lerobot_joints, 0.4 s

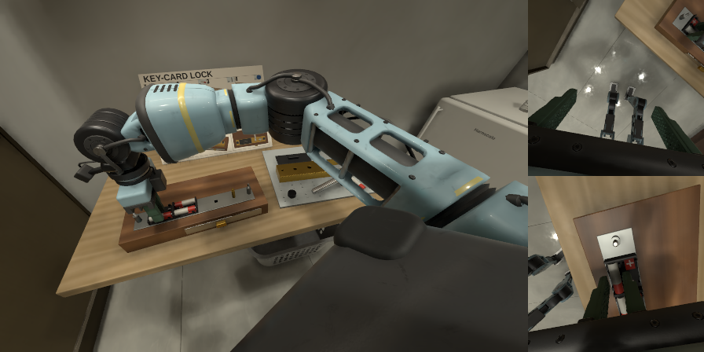R joints 129 13 -100 77 -81 84 -5, 569 -38 75, 0 0 -100, 93 -37 0, 21. L joints 153 39 -88 113 -58 100 -103, 404 154 283, 0 0 -100, 0 -100 0, 110. Torso joints 344. Base. Head -40 43. Camera 198 -54 450, 55 -47 -69, -65 -76 0
{"right_j1.pos": 128.5, "right_j2.pos": 12.9, "right_j3.pos": -99.6, "right_j4.pos": 76.9, "right_j5.pos": -81.2, "right_j6.pos": 83.8, "right_j7.pos": -5.4, "right_grip.pos": 19, "left_j1.pos": 153.2, "left_j2.pos": 39.4, "left_j3.pos": -88.2, "left_j4.pos": 112.7, "left_j5.pos": -58.5, "left_j6.pos": 100.1, "left_j7.pos": -103.4, "left_grip.pos": 100, "t1.pos": 344.3, "forward.pos": 0.0, "left.pos": 0.0, "turn_left.pos": 0.0, "pan.pos": -40.5, "tilt.pos": 43.3}

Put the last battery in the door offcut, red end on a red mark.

{"right_j1.pos": 131.9, "right_j2.pos": 23.5, "right_j3.pos": -97.4, "right_j4.pos": 89.1, "right_j5.pos": -80.2, "right_j6.pos": 87.0, "right_j7.pos": -16.1, "right_grip.pos": 19, "left_j1.pos": 153.2, "left_j2.pos": 39.3, "left_j3.pos": -88.2, "left_j4.pos": 112.6, "left_j5.pos": -58.5, "left_j6.pos": 100.1, "left_j7.pos": -103.4, "left_grip.pos": 100, "t1.pos": 344.4, "forward.pos": 0.0, "left.pos": -0.1, "turn_left.pos": 0.0, "pan.pos": -40.4, "tilt.pos": 43.3}
